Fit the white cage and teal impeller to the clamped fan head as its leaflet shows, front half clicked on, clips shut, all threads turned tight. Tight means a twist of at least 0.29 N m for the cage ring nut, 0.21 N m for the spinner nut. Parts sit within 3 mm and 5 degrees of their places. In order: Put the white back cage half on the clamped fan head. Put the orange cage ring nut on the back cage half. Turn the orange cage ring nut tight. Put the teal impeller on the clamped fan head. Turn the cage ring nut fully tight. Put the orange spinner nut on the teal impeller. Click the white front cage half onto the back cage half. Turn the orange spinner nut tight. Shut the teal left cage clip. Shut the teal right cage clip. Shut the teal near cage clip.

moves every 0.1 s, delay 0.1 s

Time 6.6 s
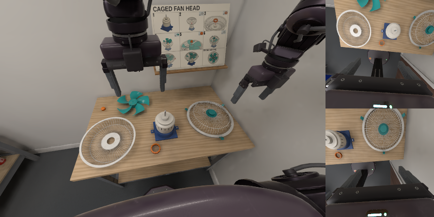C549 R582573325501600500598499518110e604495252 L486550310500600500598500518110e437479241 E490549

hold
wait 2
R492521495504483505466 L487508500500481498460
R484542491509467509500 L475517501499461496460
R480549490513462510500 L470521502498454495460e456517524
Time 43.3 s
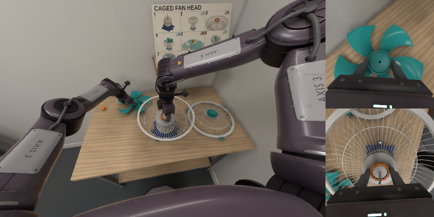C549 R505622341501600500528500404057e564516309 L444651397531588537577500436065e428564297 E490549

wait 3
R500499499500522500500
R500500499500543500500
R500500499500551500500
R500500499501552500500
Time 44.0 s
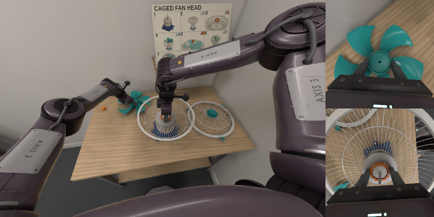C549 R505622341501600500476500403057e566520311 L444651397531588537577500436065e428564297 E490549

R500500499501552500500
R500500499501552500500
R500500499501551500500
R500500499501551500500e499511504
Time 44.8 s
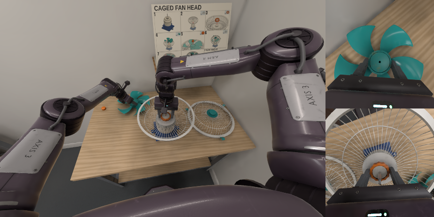C549 R505622341500600500403500524057e570528314 L444651397531588537577500436065e428564297 E490549

R501500499500551499500e495498501
R501500499500551499500
R501500499500552499500e495501501
R501500499500552500500e496499500
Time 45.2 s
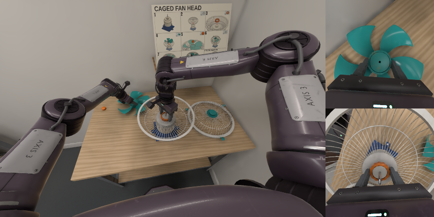C549 R505622341500600500448500586057e570528314 L444651397531588537577500436065e428564297 E490549

R501500499500552499500e496498500
R501500499500551499500e496500501
R501500499500551500500e497504502
R501500499500552500500e497501501
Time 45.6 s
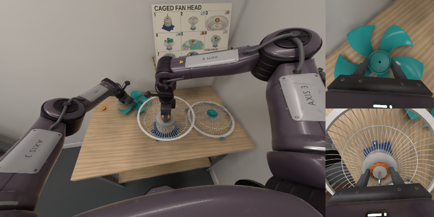C549 R505622341500600500524500597057e570528314 L444651397531588537577500436065e428564296 E490549

R501500498500551500500
R501500498500551500500e496501501
R501500498500552500500e496499500
R501500498500548500513
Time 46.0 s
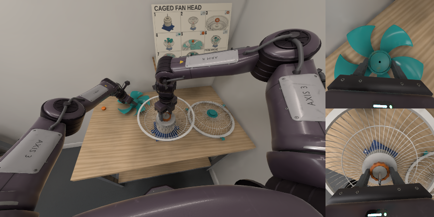C549 R505622341500600500586500551057e570528314 L444651397531588537577500436065e428564296 E490549

R500500498500531500500
R500500498500514499500
hold
R500499498500501500500
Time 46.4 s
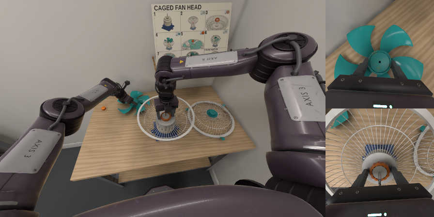C549 R505622341501600500597499523070e570530314 L444651397531588537577500436065e428564296 E490549

R500499499
R500499499
hold
hold
R500499499500478500500
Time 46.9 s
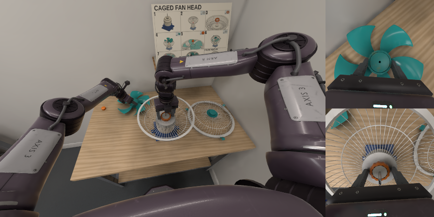C549 R505622341501600499597499523070e570530314 L444651397531588537577500436065e428564296 E490549

R500499499500456500500e495490498
R501499499500449500500
R500499499500449500500
R500500498500448500500e494489497
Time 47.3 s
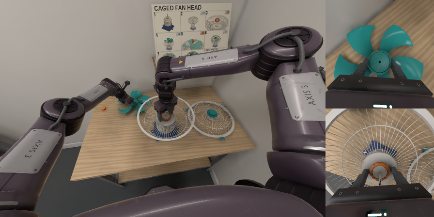C549 R505622341501600500566500575070e568526313 L444651397531588537577500436065e428564296 E490549

R501500499500448500500
R501499499500449500500
R500499499500449500500e492489496
R500499499500449500500
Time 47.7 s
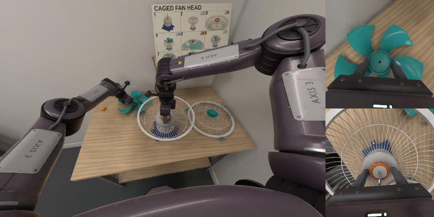C549 R505622341500600500493500600070e566520311 L444651397531588537577500436065e428564296 E490549

R500499499500449500500
R500499499500448500500e496497499
R501499499500448500500
R501500499500449500500e499501501
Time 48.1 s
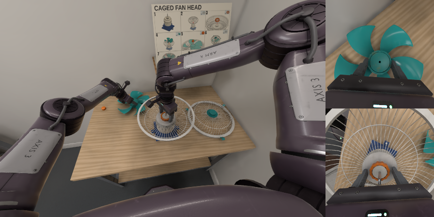C549 R505622341500600500424500565070e565517310 L444651397531588537577500436065e428564297 E490549

R500499499500449500500e500505503
R500499499500449500500
R500500499500449500500e498502501
R501499499500449500500e499503502
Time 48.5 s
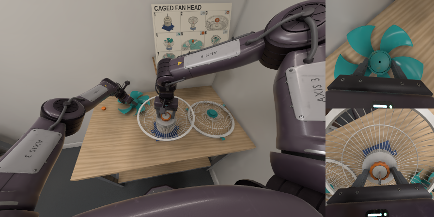C549 R505622341500600500400500492070e565517310 L444651397531588537577500436065e428564296 E490549

R501499499500448500500e499503502
R500499499500448500500
R500500498500449500500e498503502
R500499498500449500500
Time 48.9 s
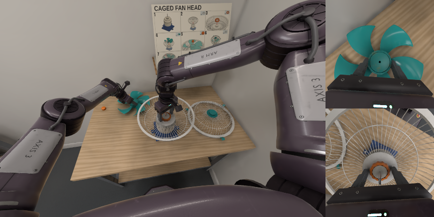C549 R505622341500600500436500423070e565517310 L444651397531588537577500436065e428564296 E490549

R501500499500449500500e499504502
R501500499500448500500
R501500499500451500460e498504502
R500499499500468500460
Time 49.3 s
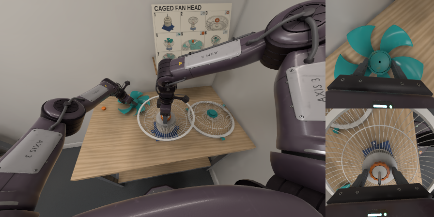C549 R505622341500600500509500400070e565517310 L444651397531588537577500436065e428564296 E490549

R500499499500486500460
hold
R500499499500500500460
R501500499500500500490
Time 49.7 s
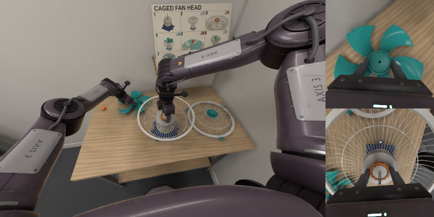C549 R505622341500600500529500404057e565517310 L444651397531588537577500436065e428564296 E490549

R501500499500500500490
R501500499500500500490
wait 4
R501500499500521500500
R500500499500542500500
R500500499500550500500
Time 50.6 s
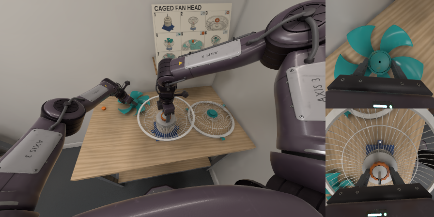C549 R505622341500600500508500400057e567520311 L444651397531588537577500436065e428564297 E490549

R500500499500550500500
R500500499500550500500
R500500499500549500500
R501500499500549500500
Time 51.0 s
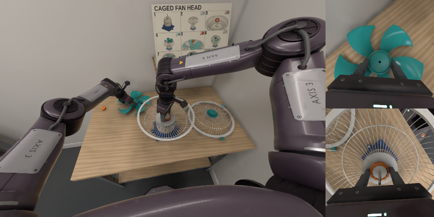C549 R505622341500600500437500422057e569525313 L444651397531588537577500436065e428564297 E490549

R501500499500550501500e502510503
R501500499500550501500
R501500499500549500500e499502501
R501500499500549501500
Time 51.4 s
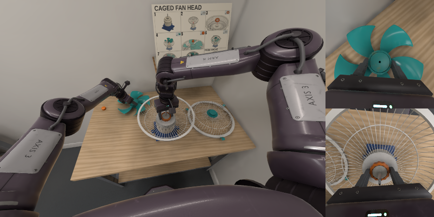C549 R506622341500600500401500487057e570528314 L445651397531588537577500436065e428564297 E490549

R501500499500549501500e500503501
R501500499500550501500e498499500
R501500499501550501500
R501500499501549501500e500500500
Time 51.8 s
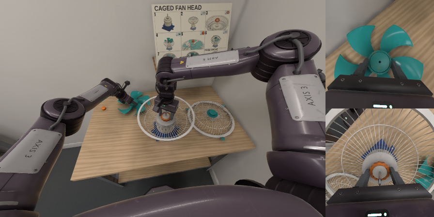C549 R506622341500600500419500558057e570529314 L444651397531588537577500436065e428564297 E490549

R501500499500549501500
R501500498501549501500e500503501
R501500498501549501500e498499500
R501500498501550500500
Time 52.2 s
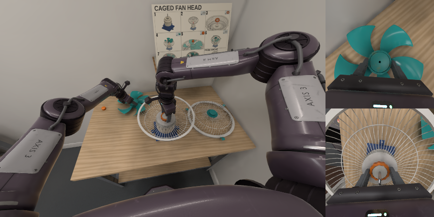C549 R506622341500600500481500598057e570529314 L444651397531588536577500436065e428564296 E490549

R501500498501550500500e498499500
R501500498501549500500
R501500498500545500500e499505502
R501500498500529500500
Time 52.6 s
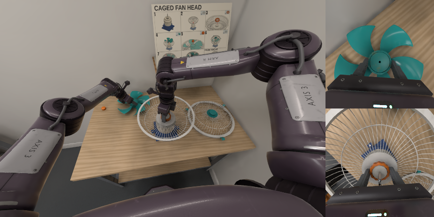C549 R506622341500600500553500585057e571530314 L444651397531588537577500436065e428564296 E490549

hold
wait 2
R500500499500502500519
hold
hold
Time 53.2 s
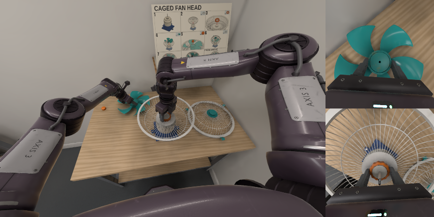C549 R506623341500600500565500576057e571530314 L444651397531588537577500436065e428564296 E490549

hold
hold
hold
hold
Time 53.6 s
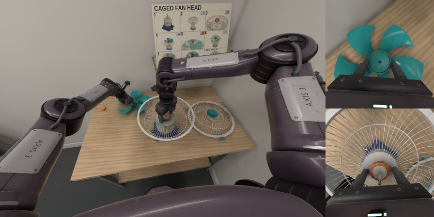C549 R506623341500600500566500575076e571530314 L444651397531588537577500436065e428564296 E490549

hold
R503491498501500500500e501492497 L501489496
R508478498501500501500e506481492 L501472495500501500500
R520472496501500501500e519480488 L501454494500503500500
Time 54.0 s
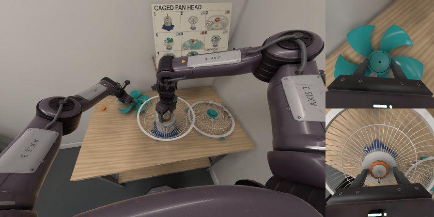C549 R507618340499600501566500575076e573526312 L445646397531588536576500435065e425559296 E490549

R535476495502501502500e534488484 L503446492500504500500
R545483498502501502489e542497482 L505445491500503500500
R549487503502501502500e541500480 L506445491500503500500
R549489509502501502500 L508447489500504500500
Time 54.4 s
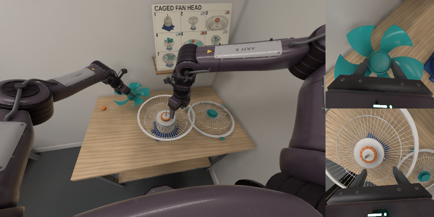C549 R525610341496600504567499574076e591523304 L446622394533588535573501431065e416543293 E490549

R548491514502501502500 L512450484499504499500
R546495516502502502500 L519457476499504499500
R546500516502502501500 L526467467500504500500e486476486
R545506517502501501500e519509486 L531479461500504500500e485481486
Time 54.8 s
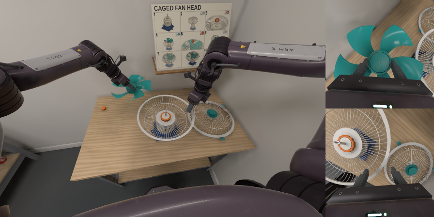C549 R546608348493600507569500572065e605526294 L454604384535588533569500427065e410531287 E490549

R545512517502501502500e516510488 L534489459500505499500e487489488
R543516517502501502500 L536495459500505499500
R541520517502501501500 L538496459499505500500
R540523517503502501500 L538493461499505500500
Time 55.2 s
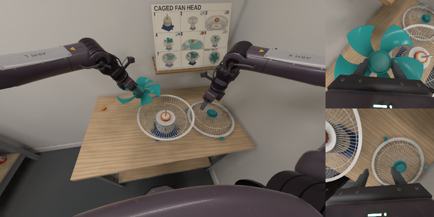C549 R565615356490599509570500572065e612532289 L470600367537588530563500423065e404526282 E490549

R538526516503502502500 L540491462500505500500
R535527514502501502500e506520498 L541490463500505500500e506492501
R531526513502501502500e504521501 L541488464500505499500e510491503
R524523510502501501500 L541488465500505499500e513492505
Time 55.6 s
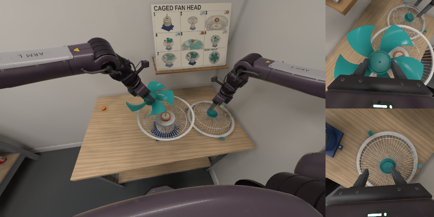C549 R581628363487598512571501570065e616541287 L488596351539588528558500418065e405523282 E490549

R515519507502501501500 L541489466499505500500
R507513504e499508503 L534498473499504500500
R503506501e499508503 L523512484500503499500
R500501500 L512516492500502499500
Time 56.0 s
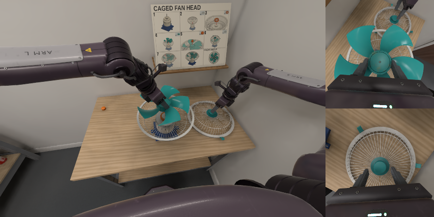C549 R586634366486598514572500570065e616544288 L503596341541588525553500415065e411522285 E490549

L503511497
L499504498
L499502498
hold
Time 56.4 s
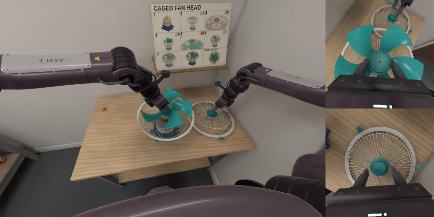C549 R586634366486598514572500570065e616544287 L505600340541588524552499415065e412524286 E490549

R500499498
hold
hold
hold
hold
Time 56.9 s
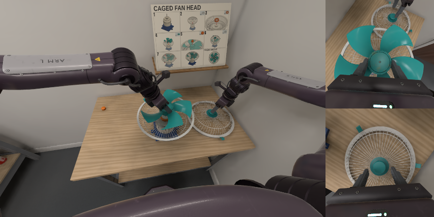C549 R586635365486598514572500570065e616545287 L505600340541588524552499415065e412524286 E490549

hold
R498498498 L498499500
hold
hold
L498500501
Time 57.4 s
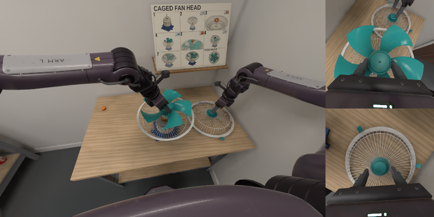C549 R585634365486598514572500570065e616544287 L504600340541588524552499415065e411524286 E490549

L498501502
L499507501
L499512499
L499510499
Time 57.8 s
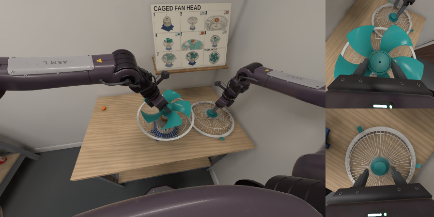C549 R585634365486598514572500570065e616544287 L504603341541588524552499415065e412526287 E490549

L499504498
L499500498
hold
L499499499
hold
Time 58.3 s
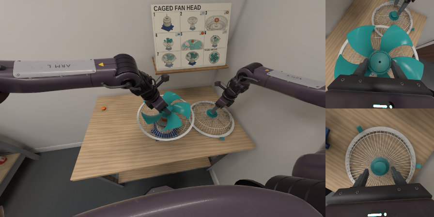C549 R585634365486598514572500570065e616544287 L504605341541588524552499415065e412527287 E490549

hold
L499499498
L499500497
L499502498
L499503498
L499504499
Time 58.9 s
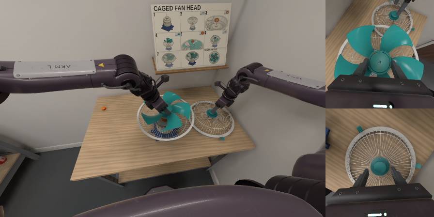C549 R585634365486598514572500570065e616544287 L504606341541588524552499415065e411527287 E490549

L499505499
hold
L499500499501500500500
hold
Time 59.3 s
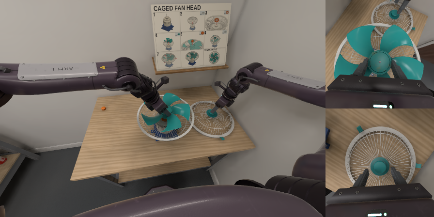C549 R585634365486598514572500570065e616544287 L504607341541588524552499414065e411528288 E490549

hold
L499504499e504500502
L499509499
L499511499
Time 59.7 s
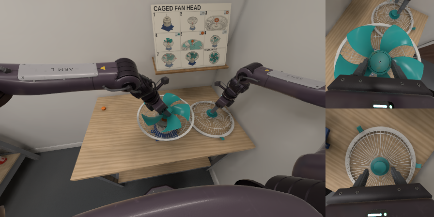C549 R585634365486598514572500570065e616545287 L504609341541588525552500414065e412528288 E490549

L499511499
L499507499
hold
hold
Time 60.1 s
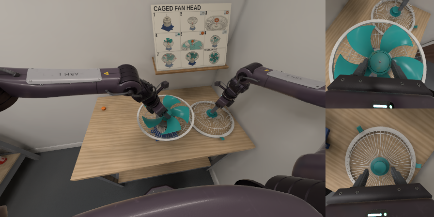C549 R585634365486598514572500570065e616545287 L504613341542588525552500414065e412530289 E490549

L499501499500500500521
hold
hold
hold
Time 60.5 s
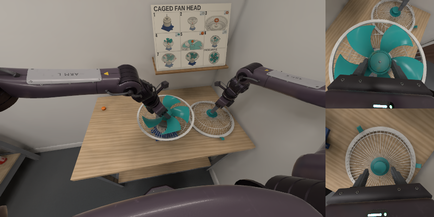C549 R585634365486598514572500570065e616545287 L504613341541588525552500415080e412530289 E490549

hold
hold
L498497498
L489486499499498501500
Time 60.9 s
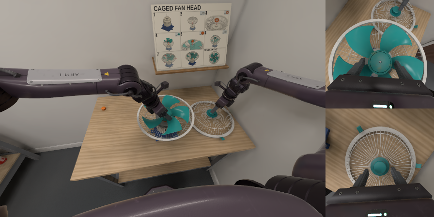C549 R585634365486598514572500570065e616545287 L504613341541588525552500414086e412530289 E490549

L478476502498494501500
L464478506498491501500e484488486
L452486510497488502464e482492485
L446491514496486502500e482497486
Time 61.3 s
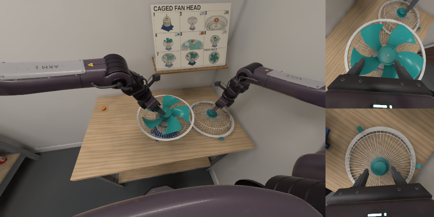C549 R585634365486598514572500570065e616544287 L489604344536589527563498422086e404525283 E490549

L446495515496486502500e483499487
L446500515497486502500e485502489
L447504515498486502500e487503490
L448508516498486502500e490505493
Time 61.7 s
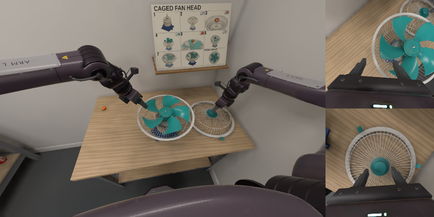C549 R586634365486598514572500570065e616544287 L466604351528592529578496437064e397526276 E490549

L448513516498486502500e492507496
L449517516498486502500
L451519517499486502500
L451522516500485501500
